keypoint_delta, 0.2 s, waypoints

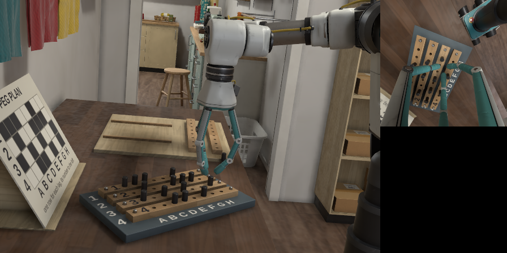R 77 370 982, 0 100 0, 46 0 -89, 21, tips 0 -17 199, 14 8 200, -14 8 200. Base. Camera 453, 2 27 96, 100 -9 0

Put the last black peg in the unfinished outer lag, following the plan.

R515499570503500504507500496t500500500i499499500m501500500 B500500500
